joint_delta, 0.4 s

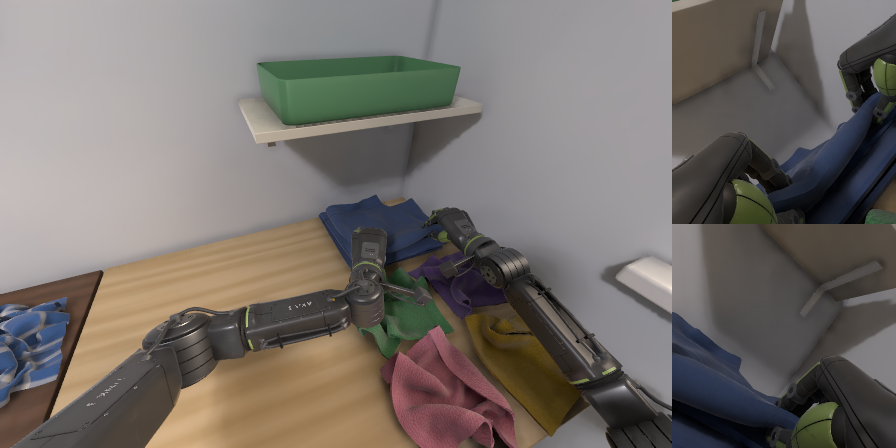R joints 29 39 -25 92 35 -21 11, 654 -252 851, 69 20 -70, 67 21 72, 5, tips 16 34 125, 23 54 127, 3 54 127, -13 52 122, -29 53 110. L joints 56 6 -80 89 -24 -70 82, 588 -100 844, 70 -12 -71, -70 11 -71, 6, tips 16 -29 124, 21 -50 125, 5 -50 126, -12 -49 121, -28 -86 110. Torso joints 311. Base. Head 0 38. Camera 108 -2 1292, 79 0 -62, 0 -100 0

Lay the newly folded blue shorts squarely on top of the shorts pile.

R509497498498501493500536t499484499i498520498m501520498r501520499l500520500 L503500504502507499494535t498510500i500474499m498476499r500477501l502512499 B500500500
